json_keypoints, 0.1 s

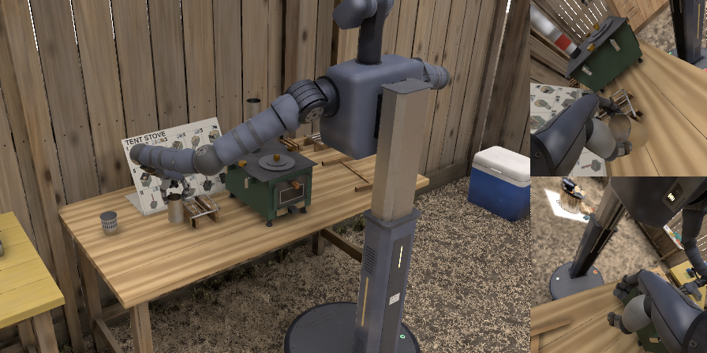R 318 -220 1025, -2 0 -100, -64 77 1, 32, tips 15 23 124, 24 70 125, 6 70 125, -10 40 66, -22 39 59. L 454 488 857, 0 1 -100, -1 100 1, 48, tips 15 -14 124, 24 -76 125, 7 -77 125, -10 -40 61, -21 -40 55. Base. Camera -1136 1202 1836, 73 -51 -46, -57 -82 1
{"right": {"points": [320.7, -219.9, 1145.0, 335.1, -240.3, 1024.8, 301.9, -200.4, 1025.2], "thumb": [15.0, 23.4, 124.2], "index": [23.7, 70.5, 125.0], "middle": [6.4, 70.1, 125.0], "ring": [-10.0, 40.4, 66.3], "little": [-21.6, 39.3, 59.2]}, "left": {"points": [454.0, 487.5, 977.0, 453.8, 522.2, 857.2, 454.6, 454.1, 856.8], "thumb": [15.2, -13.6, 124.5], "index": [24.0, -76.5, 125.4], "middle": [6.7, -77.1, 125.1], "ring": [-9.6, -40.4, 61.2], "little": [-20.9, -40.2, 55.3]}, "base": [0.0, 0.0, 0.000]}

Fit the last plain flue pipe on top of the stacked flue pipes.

{"right": {"points": [320.2, -220.3, 1145.0, 334.7, -240.6, 1024.8, 301.6, -200.7, 1025.3], "thumb": [15.2, 23.4, 124.2], "middle": [6.4, 70.6, 125.0], "ring": [-10.0, 40.6, 66.4], "little": [-21.4, 39.3, 59.2]}, "left": {"points": [450.1, 472.3, 1024.7, 449.3, 499.8, 904.8, 451.1, 446.1, 904.5], "thumb": [18.4, -52.7, 113.2], "index": [21.7, -56.5, 121.2], "middle": [6.1, -56.8, 118.9], "ring": [-9.6, -40.4, 58.5], "little": [-21.0, -40.6, 53.3]}}
